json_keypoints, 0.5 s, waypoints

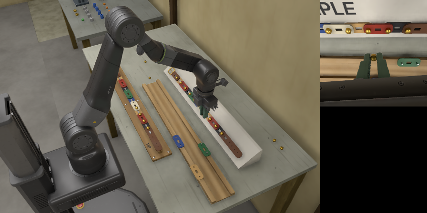R 573 -47 105, 1 0 -100, 8 -100 1, 12. Base. Camera 83 -791 1020, 26 67 -70, 91 -41 -5
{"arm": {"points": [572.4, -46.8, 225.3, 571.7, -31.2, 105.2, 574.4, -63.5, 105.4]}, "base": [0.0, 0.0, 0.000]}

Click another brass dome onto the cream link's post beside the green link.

{"arm": {"points": [445.1, 113.4, 208.2, 444.7, 123.4, 88.2, 446.3, 103.1, 88.2]}, "base": [0.0, 0.1, 0.000]}
